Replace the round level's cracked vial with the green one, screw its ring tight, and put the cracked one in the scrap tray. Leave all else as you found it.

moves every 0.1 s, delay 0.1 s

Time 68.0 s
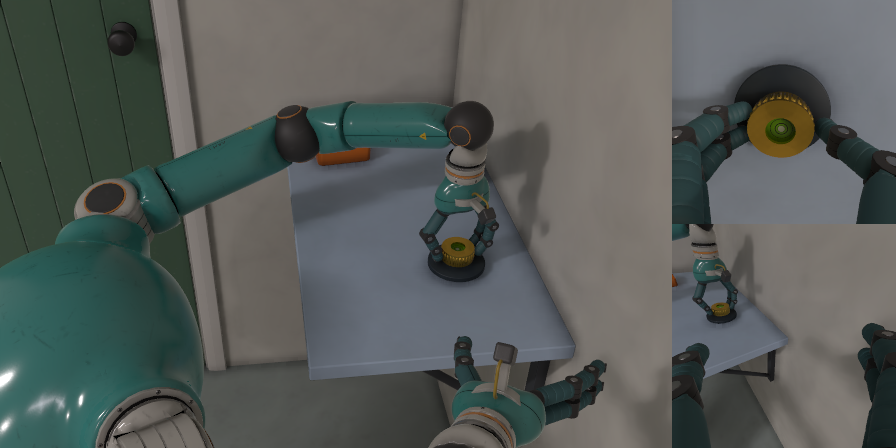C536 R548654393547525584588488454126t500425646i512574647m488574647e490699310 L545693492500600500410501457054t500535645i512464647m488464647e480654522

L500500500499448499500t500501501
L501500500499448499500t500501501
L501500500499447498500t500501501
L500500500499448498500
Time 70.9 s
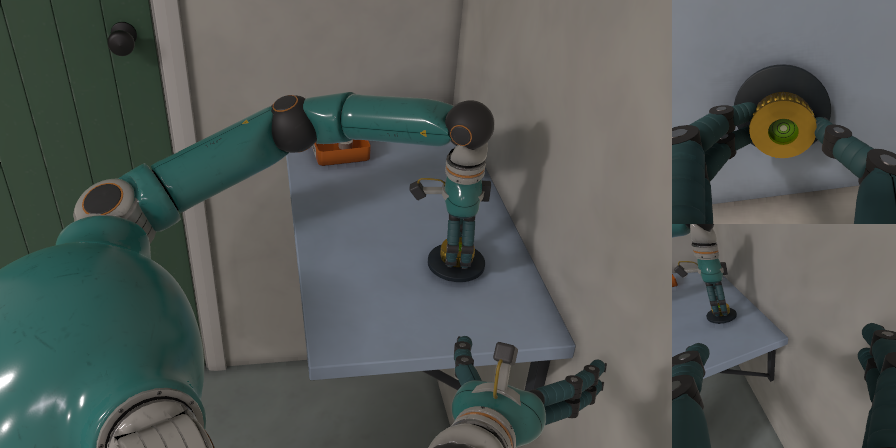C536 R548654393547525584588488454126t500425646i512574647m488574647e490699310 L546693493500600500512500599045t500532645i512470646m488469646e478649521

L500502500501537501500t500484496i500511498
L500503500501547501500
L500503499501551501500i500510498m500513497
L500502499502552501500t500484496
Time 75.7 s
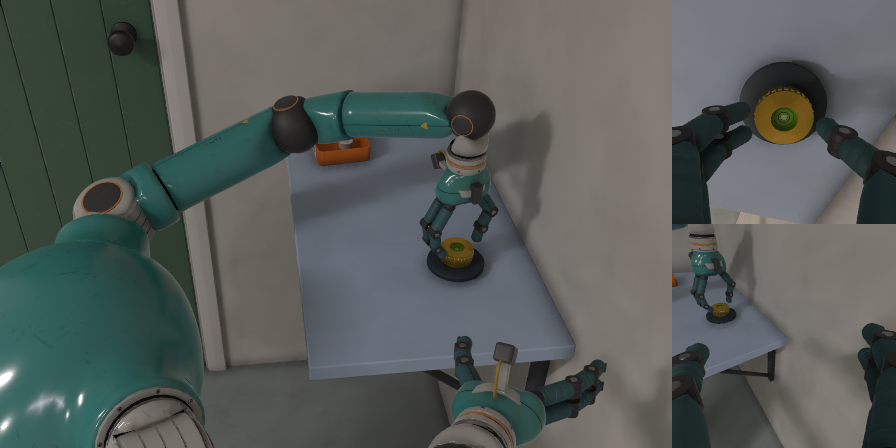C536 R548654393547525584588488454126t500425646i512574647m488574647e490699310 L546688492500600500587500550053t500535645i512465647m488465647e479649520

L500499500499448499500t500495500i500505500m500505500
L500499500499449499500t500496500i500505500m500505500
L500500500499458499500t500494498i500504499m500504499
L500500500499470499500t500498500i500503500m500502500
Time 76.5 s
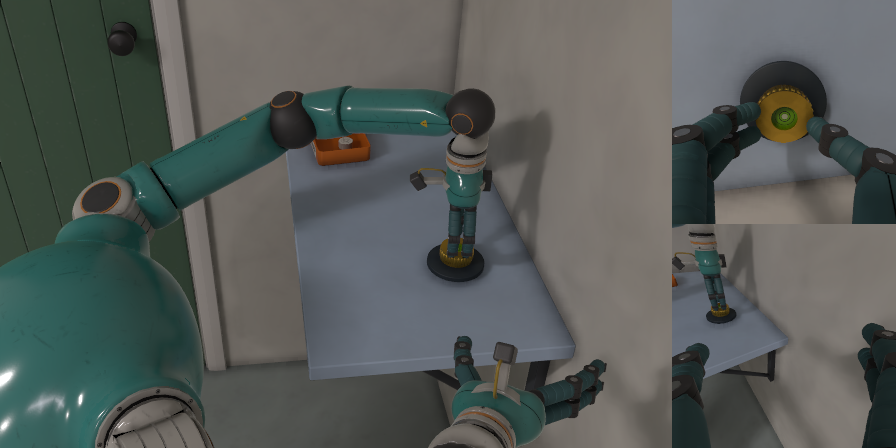C536 R548654393547525584588488454126t500425646i512574647m488574647e490699310 L546688492500600500509499600039t500528646i512472646m488472647e478647520

L500502500
L500505500t500496500i500504500m500504500
L500508501500502500500t500496499i500502500m500503500
L500509501500503500500t500491498i500506499m500507499
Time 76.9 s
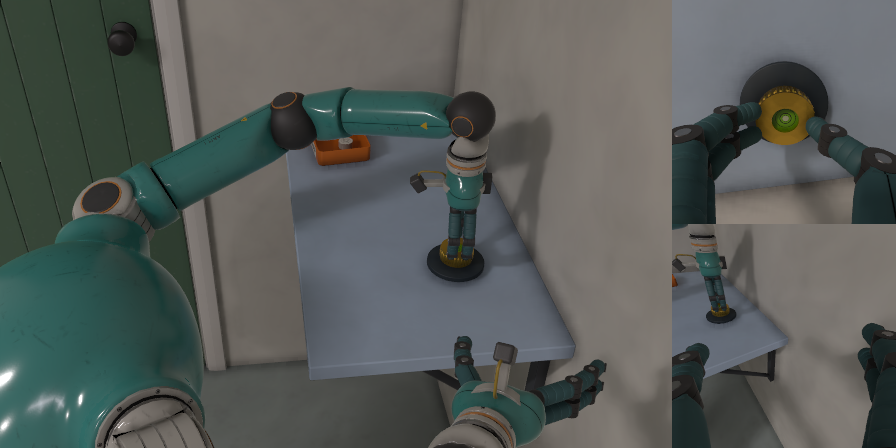C536 R548654393547525584588488454126t500425646i512574647m488574647e490699310 L546689492500600501509499600037t500527646i512473646m488473647e478647520

L500512501500507500500t500494498i500504499m500504499
L500514501500513501500m500504499
L500514501501525502500t500495499
L500514501501536503500m500504500
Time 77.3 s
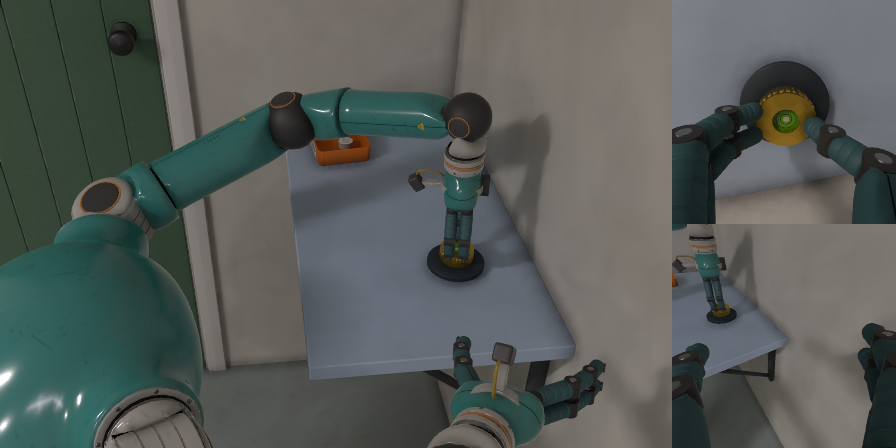C536 R548654393547525584588488454126t500425646i512574647m488574647e490699310 L545689492502600500524499597035t500526645i512474646m488474646e478648521

L500514501501543503500
L501514501502548503500
L501514501502550502500
L501514501501550502500
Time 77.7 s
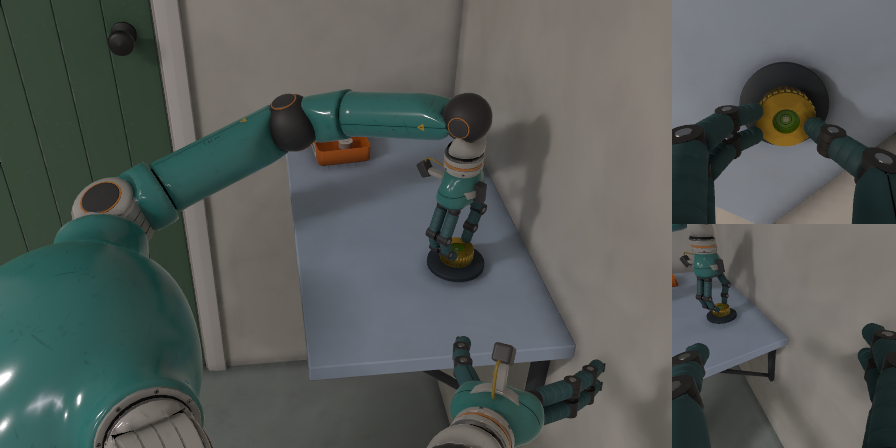C536 R548654393547525584588488454126t500425646i512574647m488574647e490699310 L545689492502600501578498563035t500526645i512474646m488474645e478649521

L501514501501550503500
L501514501502550503500
L502514501502550502500
L502514500502550502500
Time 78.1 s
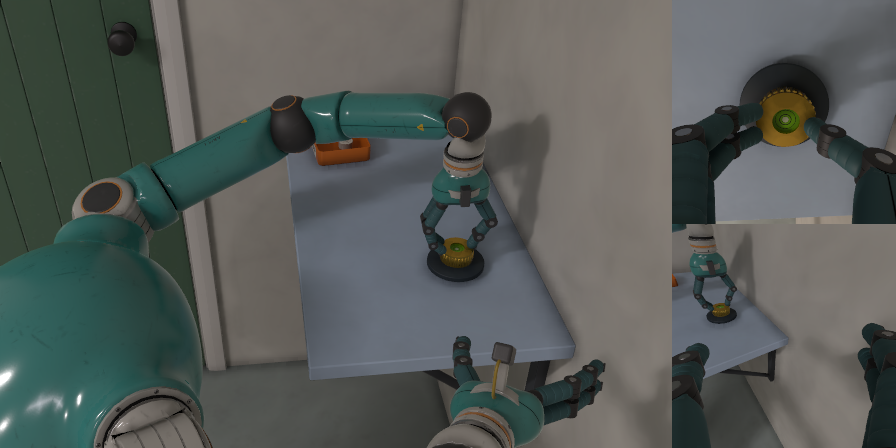C536 R548654393547525584588488454126t500425646i512574647m488574647e490699310 L545689492502600500600498495035t500526645i512474646m488474646e478650522

L502514500502551503500
L501514500502551503500
L501514500502550503500t500494499i500505499m500506499
L501514500502550503500
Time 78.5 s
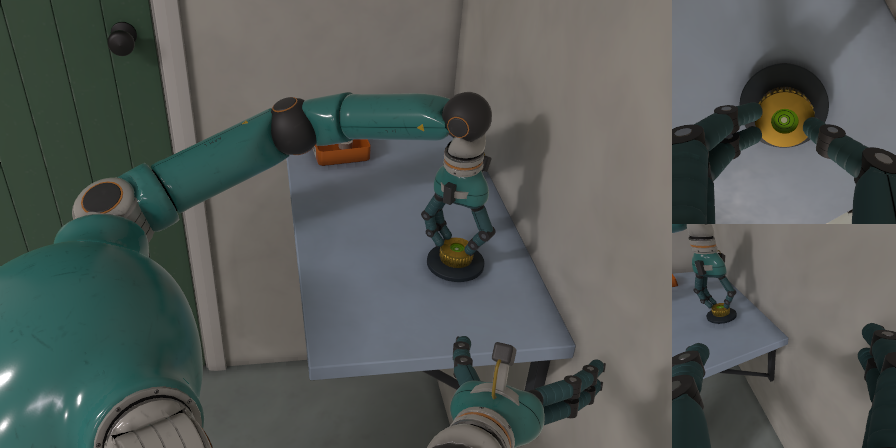C536 R548654393547525584588488454126t500425646i512574647m488574647e490699310 L545689493502600500571499429035t500525644i512474646m488473646e479651522

L501514500502550503500t500493499i500506499m500508499
L501514500502550503500t500492499i500507499
L501514500502550503500
L501514501502550502500t500491498i500509498m500511498
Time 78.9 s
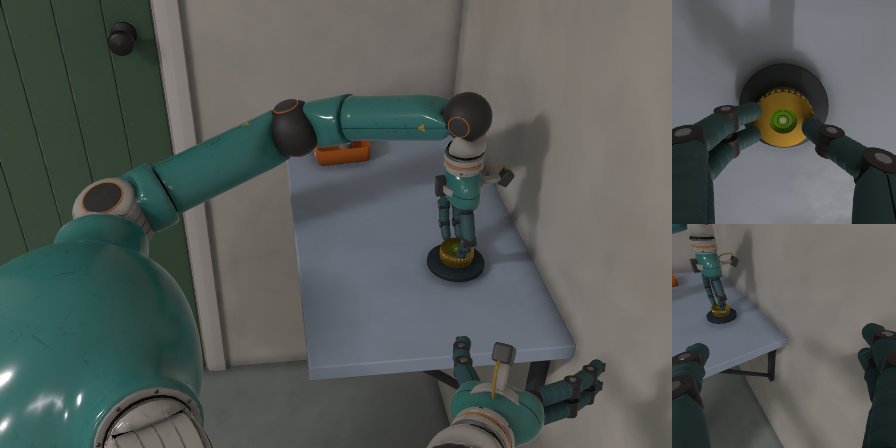C536 R548654393547525584588488454126t500425646i512574647m488574647e490699310 L545689492502600500505499400034t500524644i512473646m488472646e479652521

L501514501502546502500
L502514501503540502500t500490498i500511498m500512498
L502514501502532502500
L502514501502526502500t500488497i500512497m500513497
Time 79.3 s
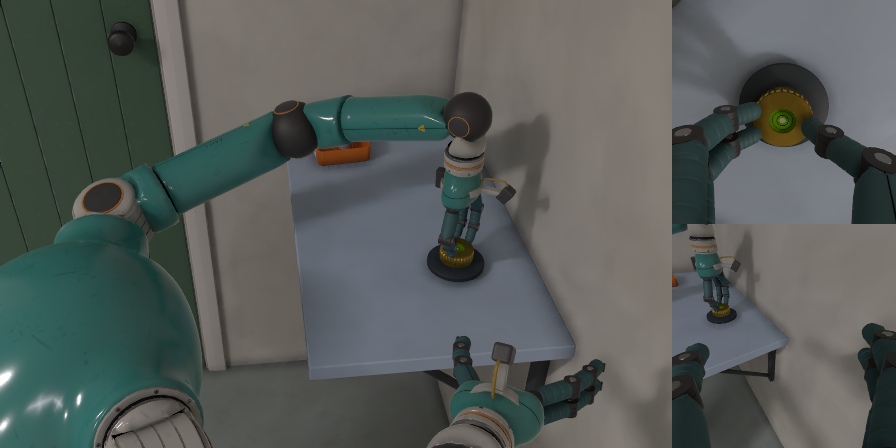C536 R548654393547525584588488454126t500425646i512574647m488574647e490699310 L545689492501600500445500416034t500523643i512473647m488473646e479652521

L502514501502522501500
L502514501502520501500t500486496i500514496m500514496
L502514501501518501500
L502514500501518501500t500485496i500515496m500515496
